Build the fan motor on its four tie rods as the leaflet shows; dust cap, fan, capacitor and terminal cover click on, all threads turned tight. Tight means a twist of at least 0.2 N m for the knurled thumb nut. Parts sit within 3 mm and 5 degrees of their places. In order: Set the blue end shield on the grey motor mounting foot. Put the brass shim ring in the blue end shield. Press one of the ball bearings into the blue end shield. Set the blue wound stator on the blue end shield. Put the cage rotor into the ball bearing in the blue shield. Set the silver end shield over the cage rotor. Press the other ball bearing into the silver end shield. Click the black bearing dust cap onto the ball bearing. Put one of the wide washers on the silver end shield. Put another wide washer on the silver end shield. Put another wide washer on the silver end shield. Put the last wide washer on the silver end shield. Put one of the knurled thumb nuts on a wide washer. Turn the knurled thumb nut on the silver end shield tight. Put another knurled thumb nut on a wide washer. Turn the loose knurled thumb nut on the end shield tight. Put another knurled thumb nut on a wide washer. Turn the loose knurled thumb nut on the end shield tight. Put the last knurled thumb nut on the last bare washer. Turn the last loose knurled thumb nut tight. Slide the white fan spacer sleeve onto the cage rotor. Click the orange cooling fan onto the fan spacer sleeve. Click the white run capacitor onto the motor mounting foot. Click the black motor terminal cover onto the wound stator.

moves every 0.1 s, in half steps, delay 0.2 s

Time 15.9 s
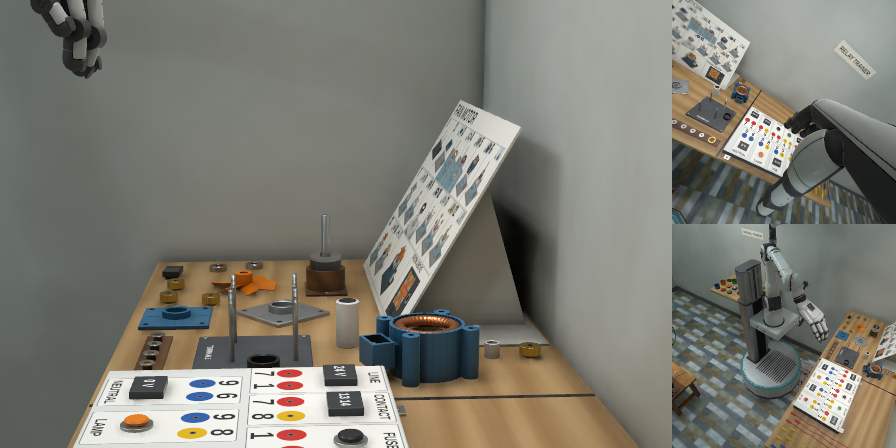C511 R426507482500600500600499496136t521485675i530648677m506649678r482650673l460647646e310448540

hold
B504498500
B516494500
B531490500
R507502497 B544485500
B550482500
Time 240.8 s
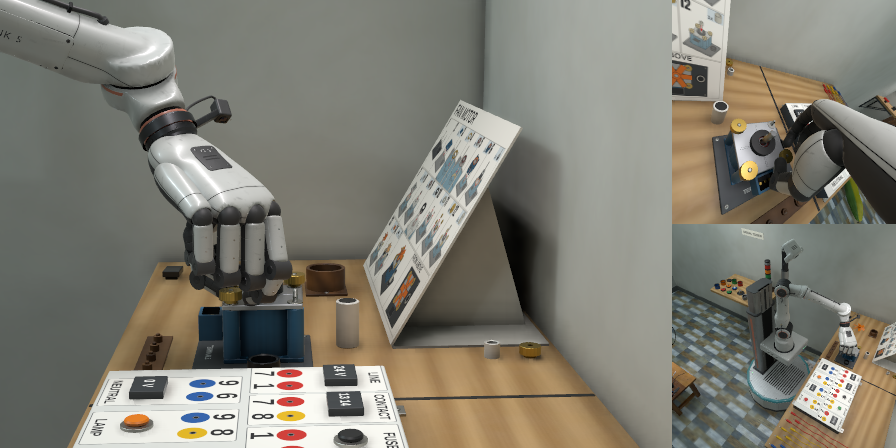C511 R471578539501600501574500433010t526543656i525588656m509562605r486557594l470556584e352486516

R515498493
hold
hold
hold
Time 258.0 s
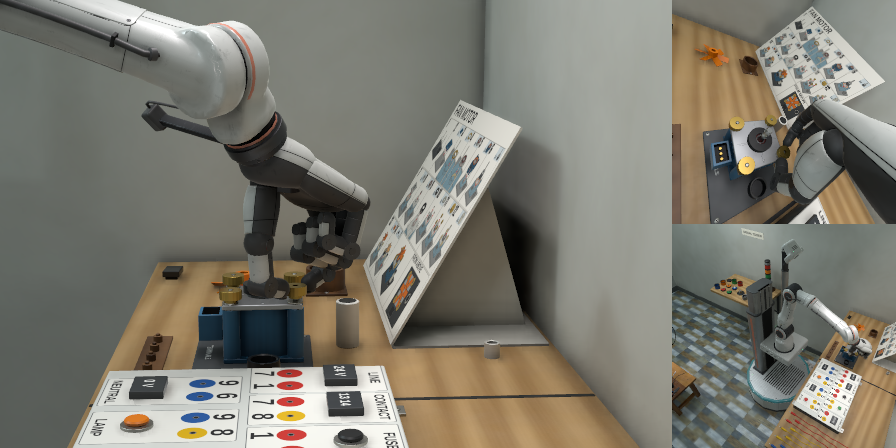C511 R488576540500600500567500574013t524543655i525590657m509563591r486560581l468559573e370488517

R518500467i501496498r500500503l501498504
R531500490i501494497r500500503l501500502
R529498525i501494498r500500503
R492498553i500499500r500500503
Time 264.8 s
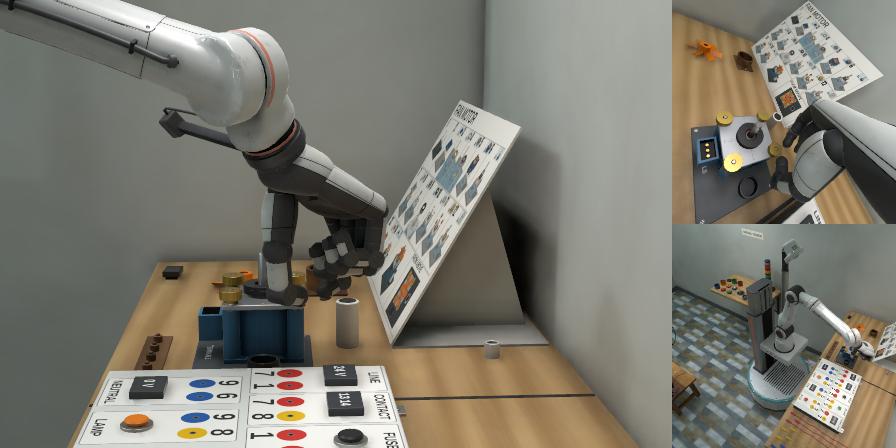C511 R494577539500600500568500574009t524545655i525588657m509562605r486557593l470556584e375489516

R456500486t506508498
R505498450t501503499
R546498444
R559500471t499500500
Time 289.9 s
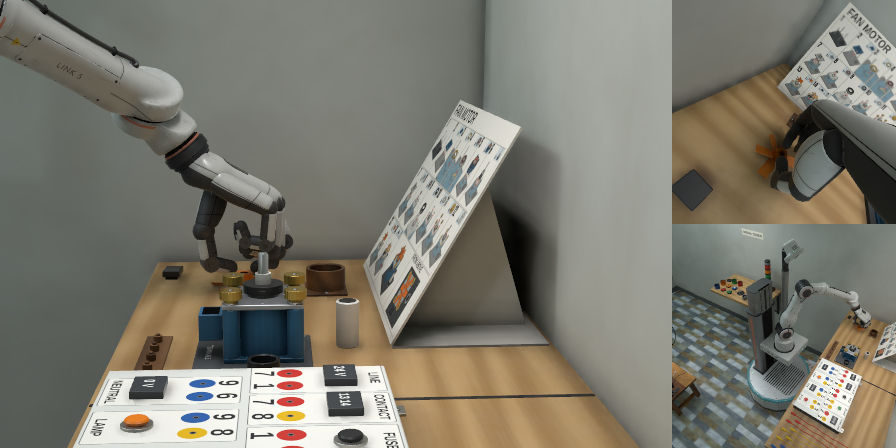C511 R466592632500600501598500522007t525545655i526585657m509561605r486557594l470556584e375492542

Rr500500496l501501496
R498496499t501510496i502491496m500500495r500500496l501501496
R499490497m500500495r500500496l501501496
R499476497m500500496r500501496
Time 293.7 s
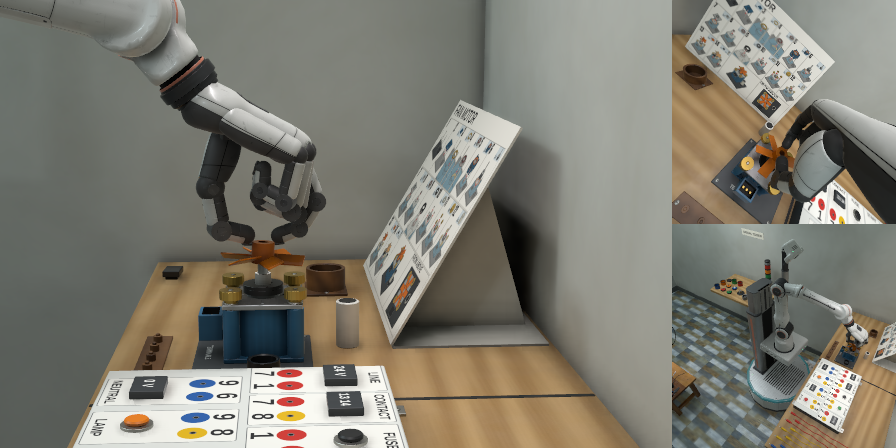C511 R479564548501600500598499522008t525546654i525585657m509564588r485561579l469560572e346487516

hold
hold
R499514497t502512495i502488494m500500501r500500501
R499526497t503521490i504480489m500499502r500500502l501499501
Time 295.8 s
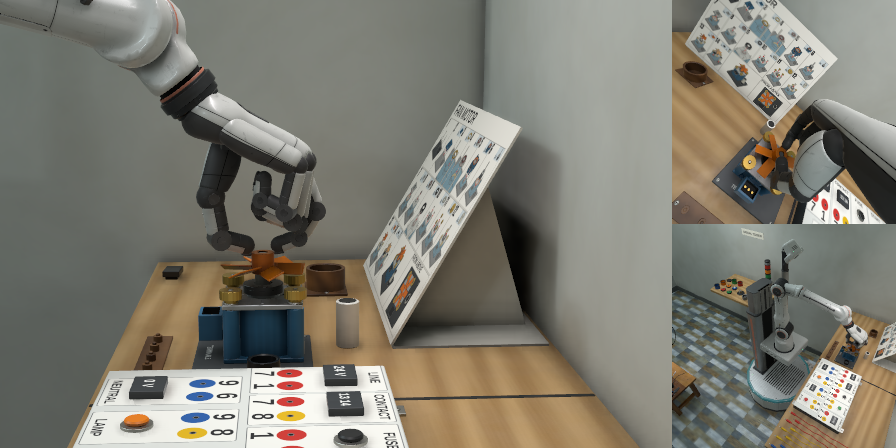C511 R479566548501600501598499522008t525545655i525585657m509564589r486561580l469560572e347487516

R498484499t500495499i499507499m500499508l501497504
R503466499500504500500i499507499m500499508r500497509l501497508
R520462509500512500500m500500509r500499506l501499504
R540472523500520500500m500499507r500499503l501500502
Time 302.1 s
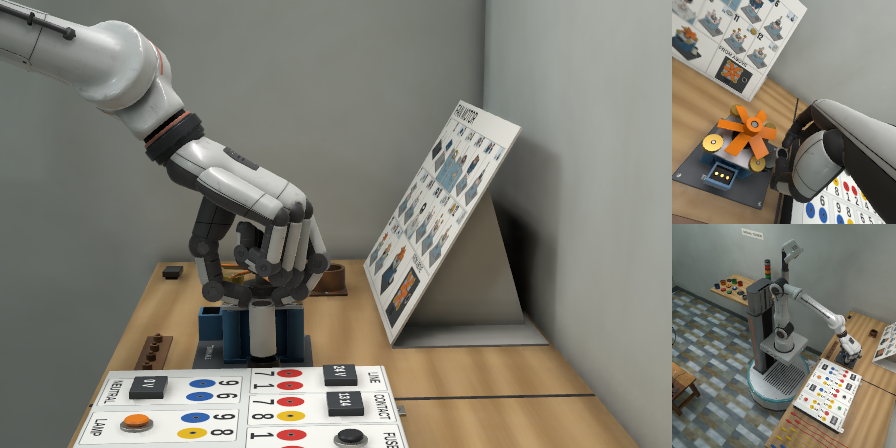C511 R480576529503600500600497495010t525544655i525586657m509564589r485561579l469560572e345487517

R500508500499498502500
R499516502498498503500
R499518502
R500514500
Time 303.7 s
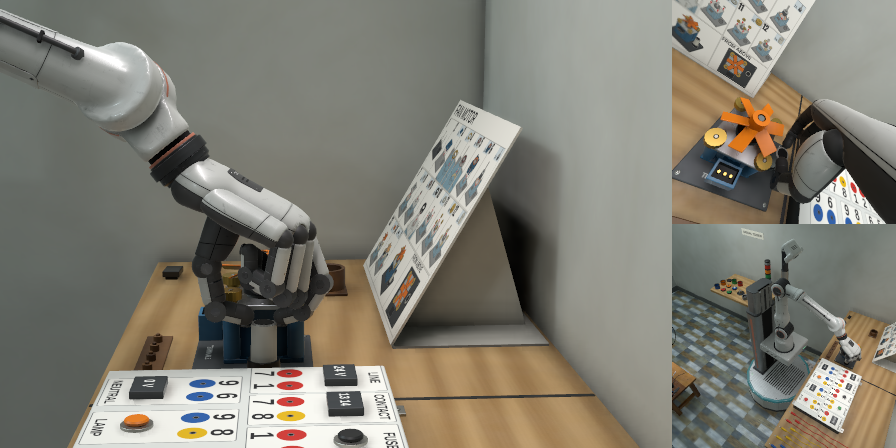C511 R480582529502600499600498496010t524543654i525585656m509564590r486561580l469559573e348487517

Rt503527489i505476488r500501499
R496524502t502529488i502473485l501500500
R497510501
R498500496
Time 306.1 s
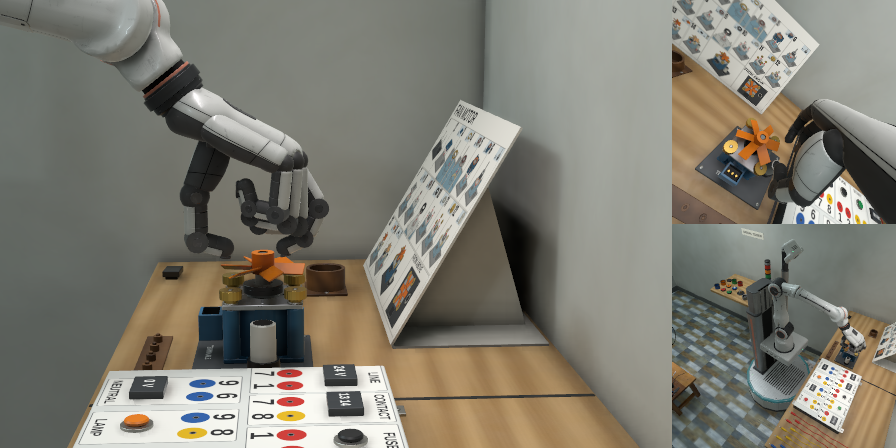C511 R477562538502600499599498516026t523533655i524600657m508561605r486557591l469556582e342487516

R463494603502464501500l501499502
R464502604503464502500l501499501
R464510604503464502500
R464514604503466502500
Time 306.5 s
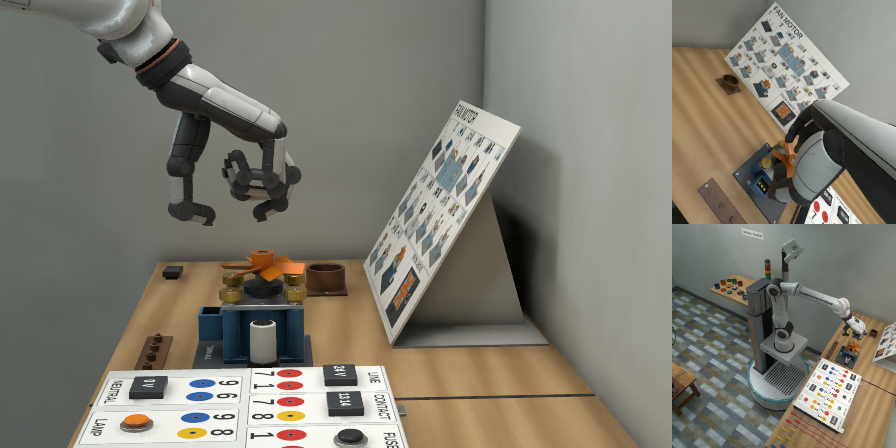C511 R470558557502600498592499538027t523533655i524600657m508561605r486557594l469556584e341488514

R463518603503466502500
R463522603503464502500
R465524603503464502500
R465526603504466501500
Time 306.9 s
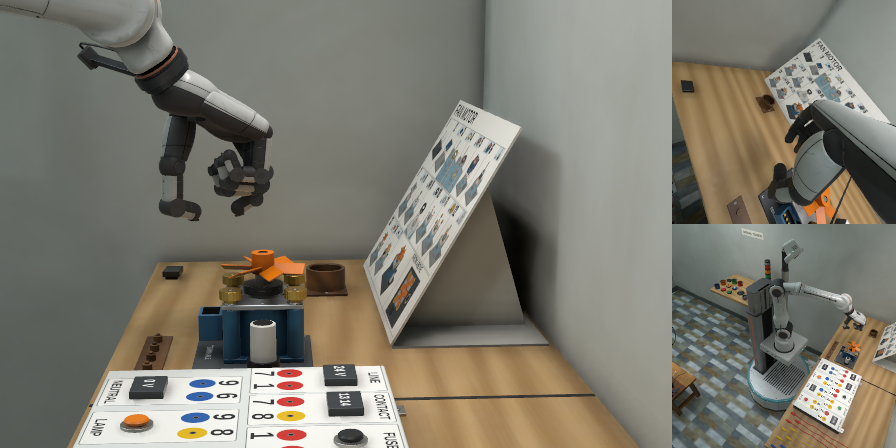C511 R461562582501600498577500563027t523533655i524600657m508561605r486557594l470555585e345487513

R464526601504466501500
R464526601503464502500
R465528600503464502500
R465530600504466501500
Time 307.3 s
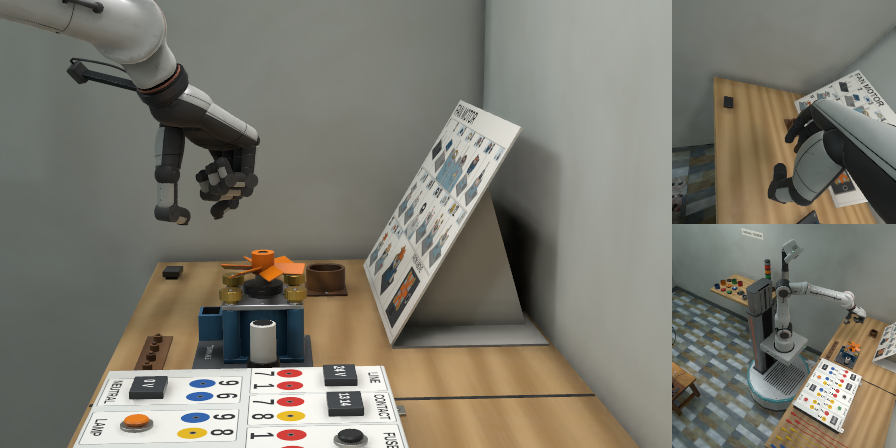C511 R454567604501600498558500581026t523533655i524600657m508561605r486557594l470555585e353486516

R465532600504466501500
R465534600503466502500
R466538598503466502500
R467540594503466502500
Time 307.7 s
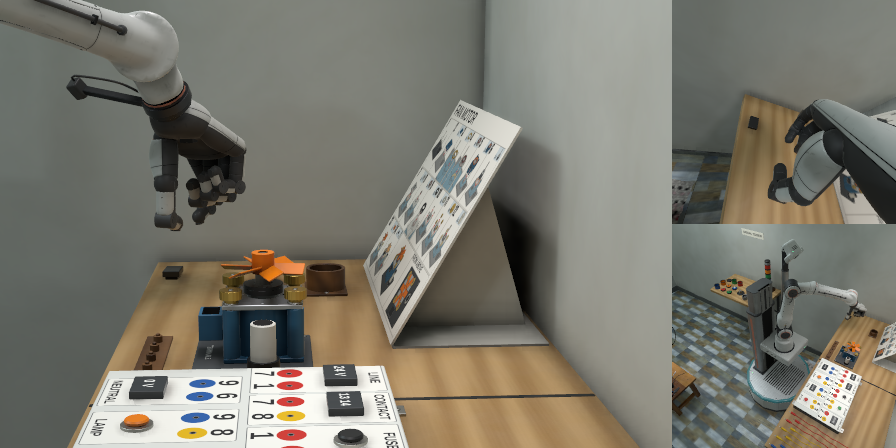C511 R447572623501600499538501592026t523533655i524600657m508561605r486557594l470555585e363487524

R470546586504466501500
R474550572504470501500
R484546545503480502500
R492538519503490502500
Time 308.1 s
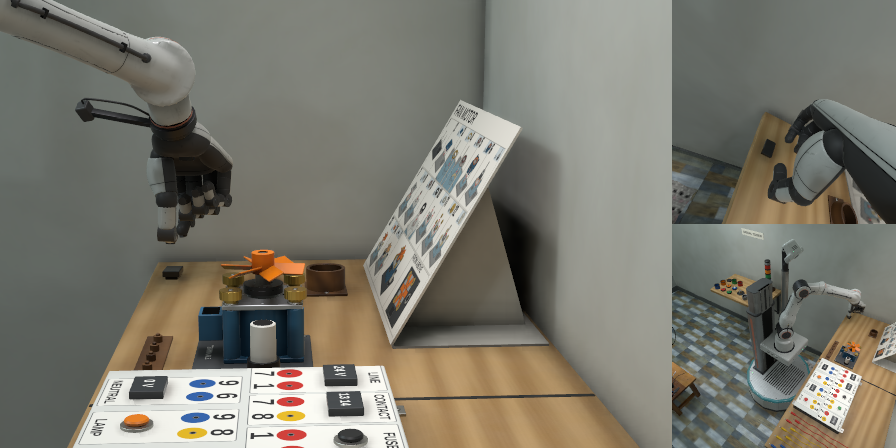C511 R440581644501600499513501599026t523533655i524600657m508561605r486557594l470555585e373490537

R498520503
R498508499503500499500
hold
hold
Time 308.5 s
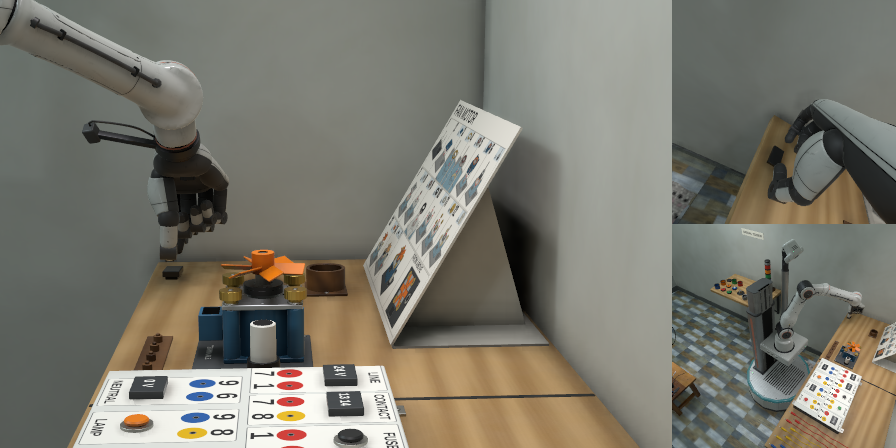C511 R438589650500600499503501600026t523533655i524600657m508561605r486557594l470555585e378493543

hold
R499508497
R499518497
R499524497502500501500
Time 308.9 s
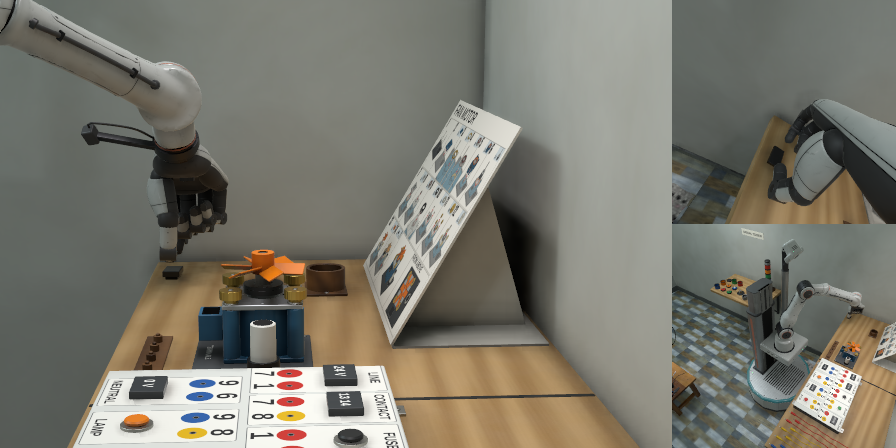C511 R438590650500600500503500600026t523533655i524600657m508561605r486557594l470555585e378493543

R500518500
R499510497
hold
hold
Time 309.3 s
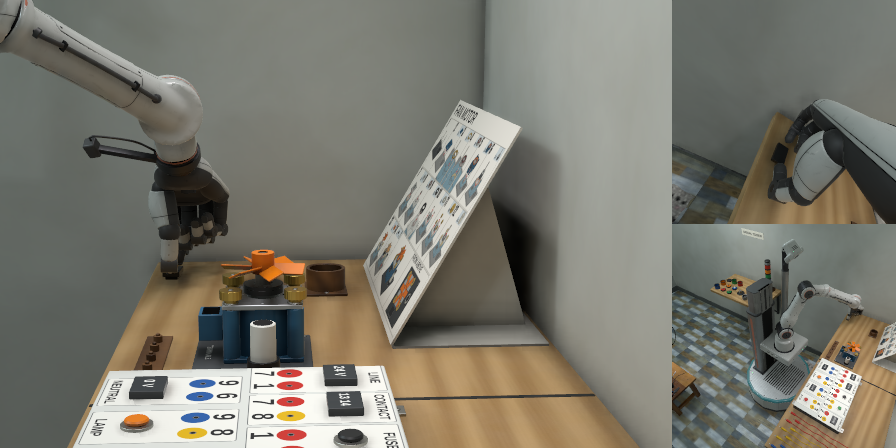C511 R438594650500600501503499600026t523533655i524600657m508561605r486557594l470555585e379494544

Rt500505500i500497500
Rt501507500i501494500
hold
Ri500494500
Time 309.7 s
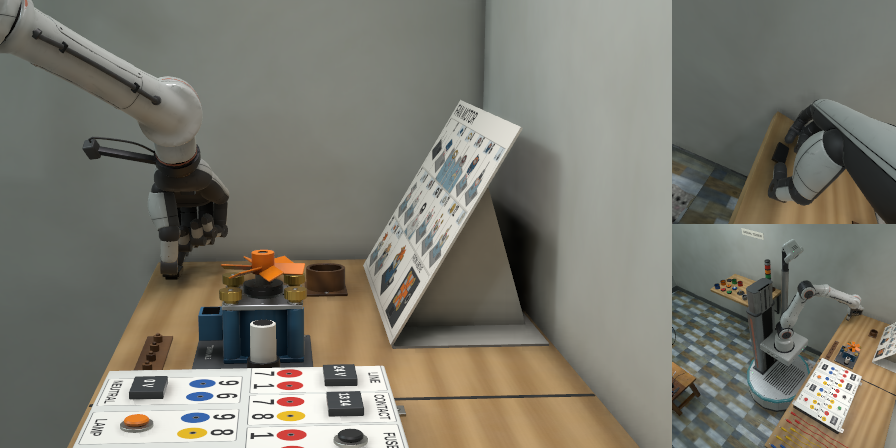C511 R438594650500600501503499600025t523534655i524599657m508561605r486557594l470555585e379494544

Ri500494500
Rt500501500i500494500
Rt500500499i501497498
Rt500507497i501492496m500501497r500501497l500501497
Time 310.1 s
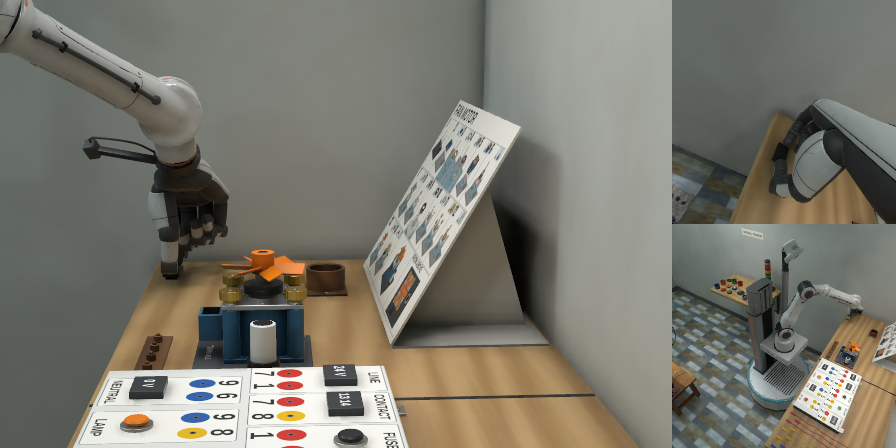C511 R438594650500600501503499600016t524539655i524592658m509561605r486557594l470555585e379494544

Rt501513495i502488494m500500495r500500496l501500496
Rt501515495i502487494r500500496l501501496
Rt502517494i503485493m500500495r500500496l501501496
R498496499m501500496r500500496
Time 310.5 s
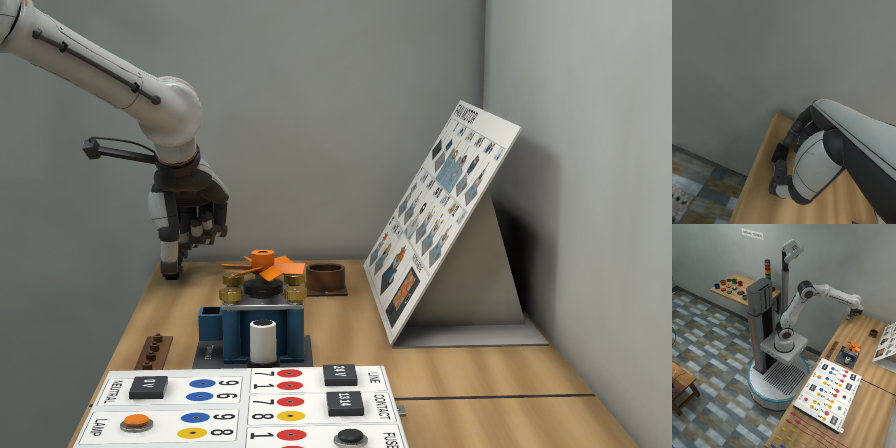C511 R438594650500600501503499600017t524538655i524591657m509562601r486557590l470556581e379494544

R498492499m501500496r500501496l500501497
R499480497501502498500m500500496r500501496l500501497
R502470494501508498500m500500496r499501496l500501497
R501468481500518500500m500500496r499501496l500501497
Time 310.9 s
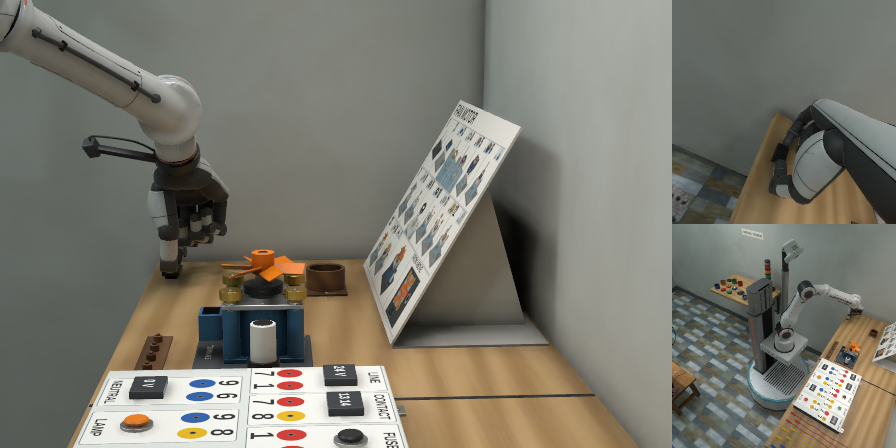C511 R438593650500600501503499600016t525539655i525591657m509561596r486557585l470557577e379493544

R504472466500530500500m500501497l500501497
R507474459500536500500m500501497r500502498
R506478456500536500500
R508482454500538500500m500502499r500502499
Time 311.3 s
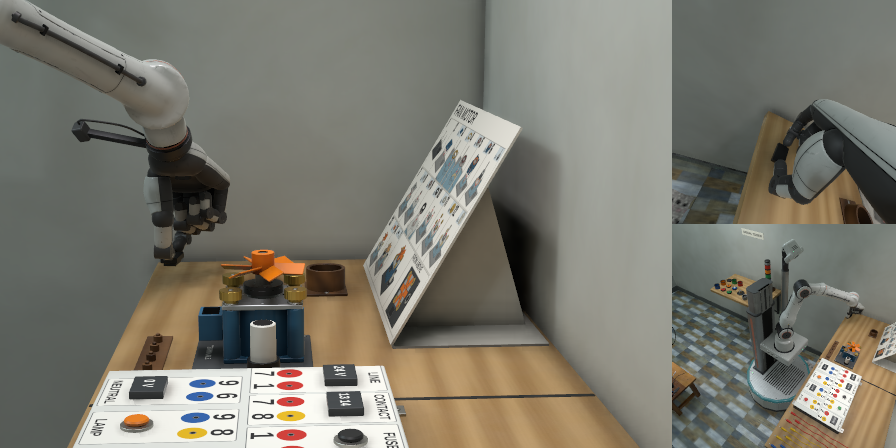C511 R439587645500600501520499598017t525539655i525591657m509562591r486558581l469559573e374491538

R507482451498538499500
R507482451498538499500
R506482453498538499500
R509482452498538499500
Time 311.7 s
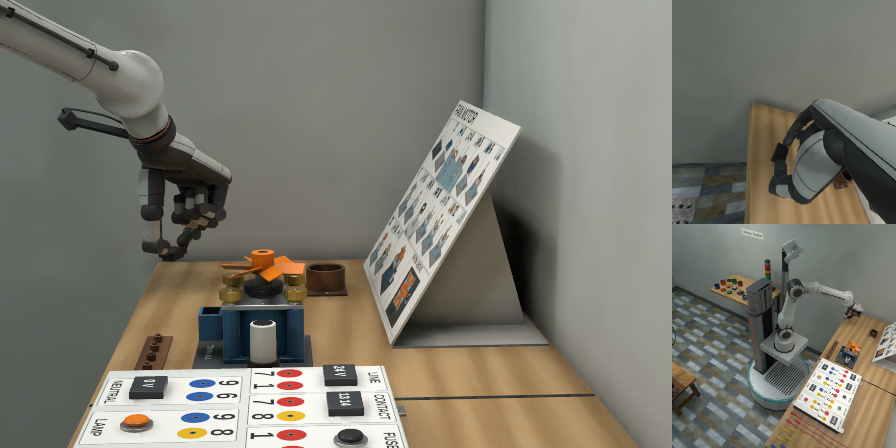C511 R441584636500600502547498588018t525539655i525591657m509564589r486560580l469559573e366488530

R509484452497536501500
R507486451497536501500
R507484451497538498500
R507484451497538498500
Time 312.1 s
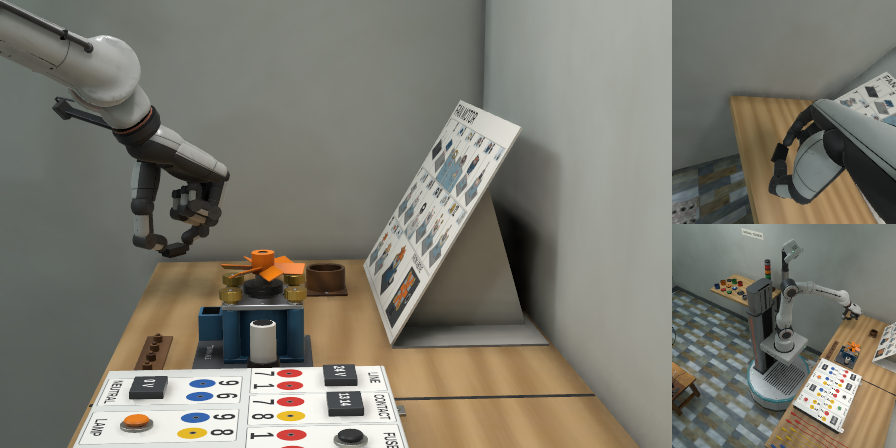C511 R442580626499600503569499572018t525539655i525591657m509564589r486560580l469559573e360487522

R509484452497538501500
R509486452497538501500
R509486452496538499500
R507486451496538499500
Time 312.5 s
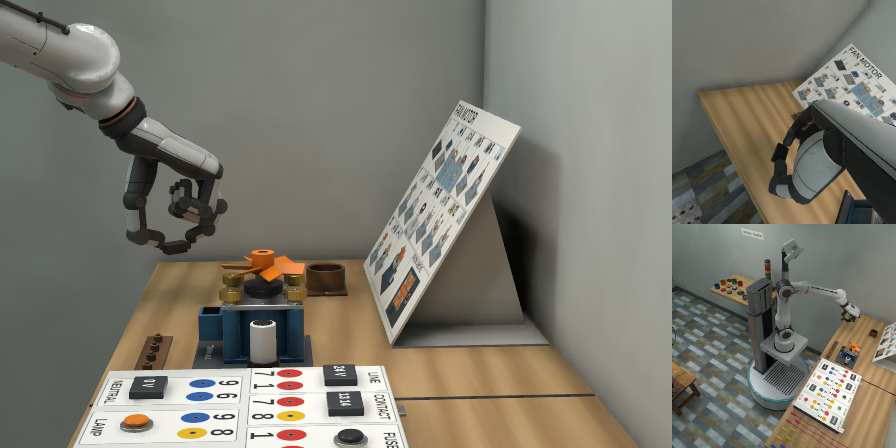C511 R444577616499600503587499549018t525539655i525591657m509564589r486560580l469559573e355486517

R507488451497538501500
R508486450498538499500
R508486450497538501500
R507486451497538501500
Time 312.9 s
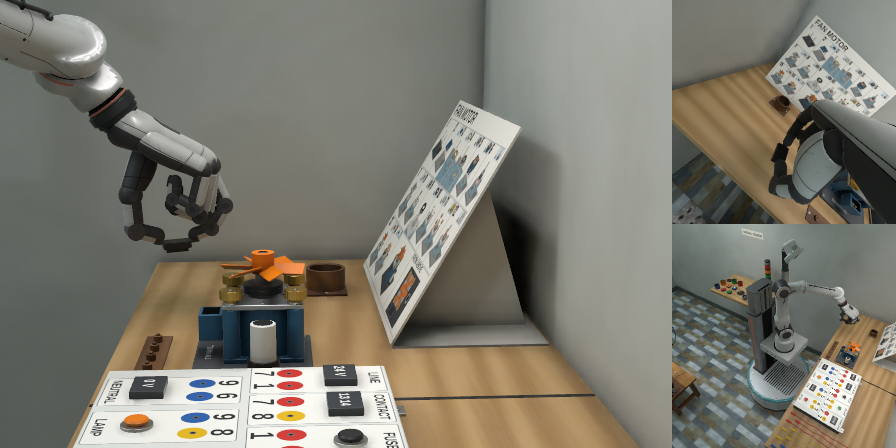C511 R446574606500600503597499523018t525539655i525591657m509564589r486560580l469559573e352487513

R509486452497538501500
R509488452497536501500
R508490450497538501500
R508490450497538501500
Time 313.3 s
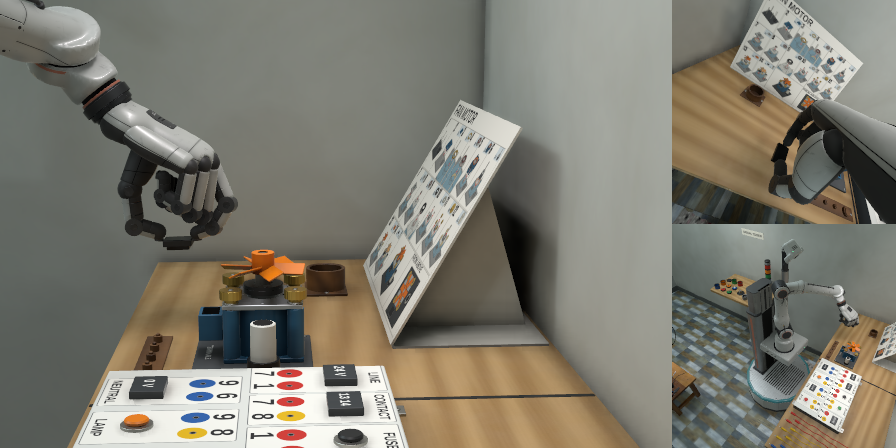C511 R448572597500600504600500498018t525539655i525591657m509564589r486560580l469559573e350487511

R510488451496538502500
R510490451496538502500
R509492452497538501500
R510492451497538501500
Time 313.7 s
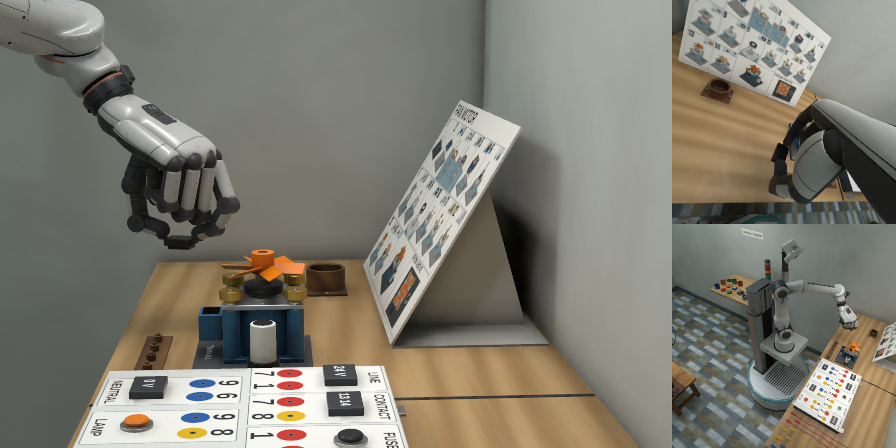C511 R450569585500600503594501467018t525539655i525591657m509564589r486560580l469559573e350487512

R510490451497538501500
R510492451497538501500
R511494449496538502500
R511496449498538503500
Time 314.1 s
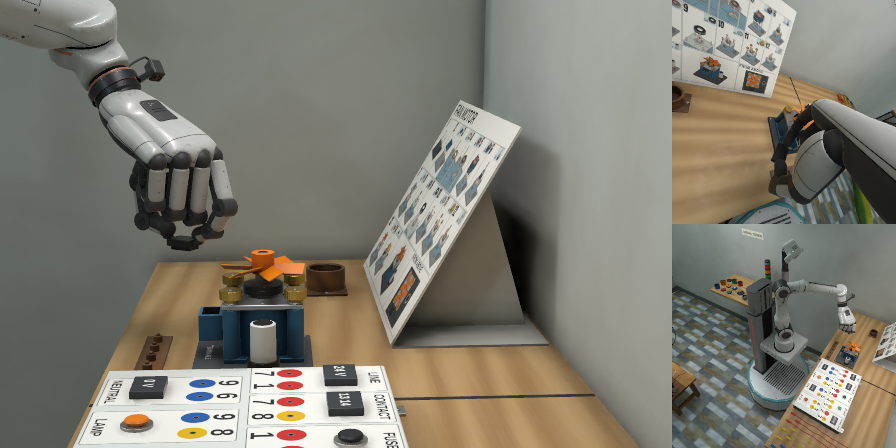C511 R452567575501600503581501442018t525539655i525591657m509564589r486560580l469559573e351487513

R510498451499538502500
R511500452497538501500
R513502450497538501500t502517493i502485494r499501499
R514504451499538502500
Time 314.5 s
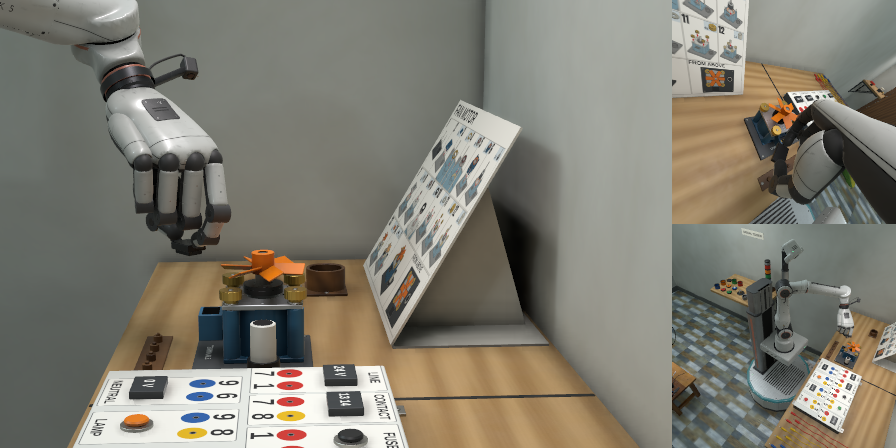C511 R454567564501600503562501421018t525539655i525591657m509564589r486560580l469559573e354486516

R514508451499538502500
R515516454499538502500
R516522460497538501500
R517528468497538501500
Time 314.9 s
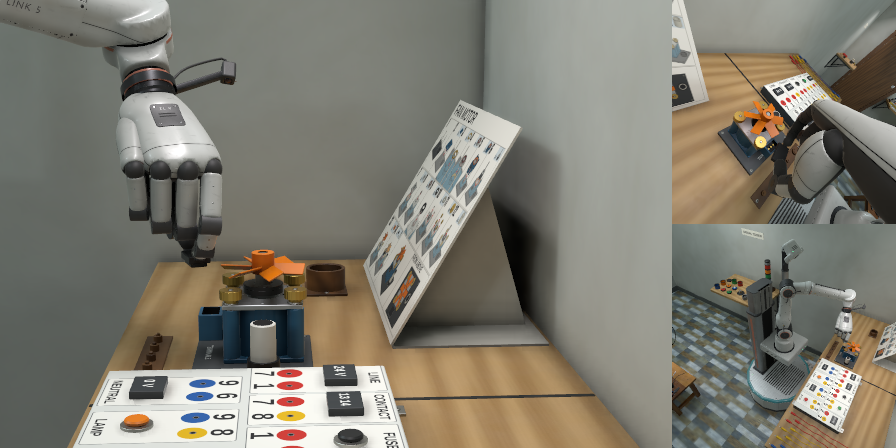C511 R458568554501600503537502407018t525539655i524591657m509564589r485561580l469559572e358486520

R516532477499534502500
R513532485499526502500
R507526493497518501500
R502514497
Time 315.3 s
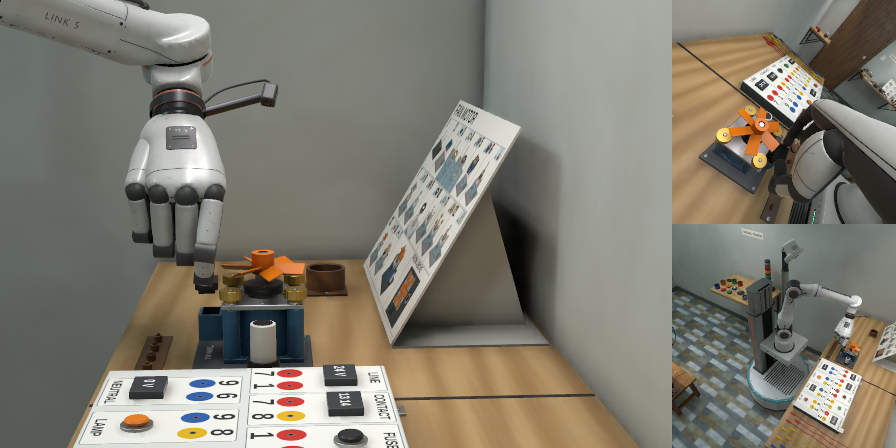C511 R461575548501600502511502401018t525539655i524591657m509564589r485561580l469559572e366487525

R498502499500502500500
hold
R498498499
hold
